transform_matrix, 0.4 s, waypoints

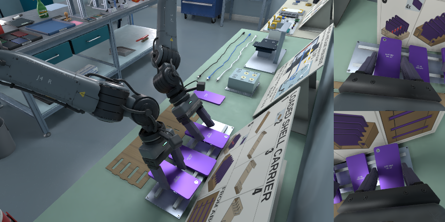R 525 -149 56, 42 -3 -91, -7 -100 0, 67. L 522 57 54, 71 -1 -71, -1 -100 0, 67. Base. Camera 732 -474 586, -44 65 -62, 84 54 -3
right matrix: 0.904 -0.070 0.422 0.525 -0.064 -0.998 -0.030 -0.149 0.423 0.000 -0.906 0.056; gripper: 0.067
left matrix: 0.709 -0.010 0.705 0.522 -0.005 -1.000 -0.009 0.057 0.705 0.003 -0.709 0.054; gripper: 0.067
base: 0.000 0.000 0.000

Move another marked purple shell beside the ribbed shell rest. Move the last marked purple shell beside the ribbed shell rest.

right matrix: 0.906 -0.001 0.423 0.530 0.000 -1.000 -0.001 -0.150 0.423 0.000 -0.906 0.048; gripper: 0.055
left matrix: 0.712 -0.002 0.702 0.524 -0.001 -1.000 -0.002 0.052 0.702 0.001 -0.712 0.049; gripper: 0.055
